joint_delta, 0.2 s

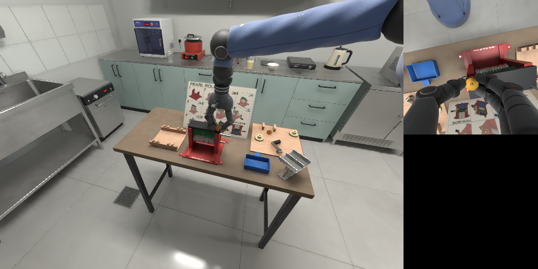R joints 116 23 -112 101 -74 20 105, 767 -59 192, 0 0 -100, 49 87 0, 16, tips 0 -20 177, 15 17 177, -15 20 178. Torso joints 682. Base. Head 2 39. Camera 142 -1 649, 77 3 -63, 4 -100 0

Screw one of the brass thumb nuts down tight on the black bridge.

R480503527492475488727485t500518492i500489496m500487495 T501 B500500500
